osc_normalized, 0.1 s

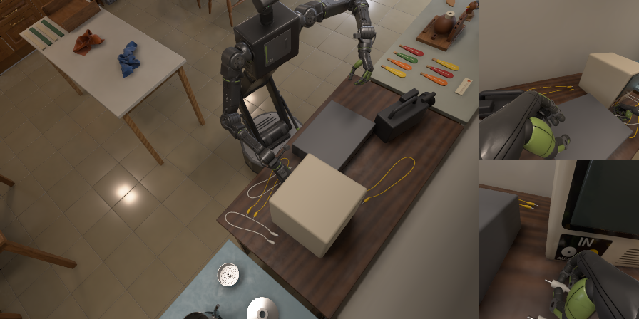R 546 -256 -4, 4 40 -91, 100 -10 0, 0, tips 18 35 106, 19 56 107, 6 44 64, -10 41 57, -22 41 51. L 421 213 291, 0 -71 -71, -100 0 0, 23, tips 15 -28 124, 21 -65 126, 4 -66 126, -13 -66 121, -27 -68 109. Base. Camera 1073 -720 1501, -46 17 -87, 56 81 -14

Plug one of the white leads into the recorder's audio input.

[0.000, 0.000, 0.000, 0.000, 0.000, 0.000, 1.00, 0.006, 0.019, -0.013, 0.006, -0.019, -0.013, 0.000, 0.000, 0.000, 0.000, 0.000, 0.000, 0.000, 0.000, 0.000, 0.000, 0.000, 0.000, 0.000, 0.000, 0.000, 0.52, 0.000, 0.000, 0.000, 0.000, 0.000, 0.000, 0.000, 0.000, 0.000, 0.000, 0.000, 0.000, 0.000, 0.000, 0.000, 0.000, 0.000, 0.000]
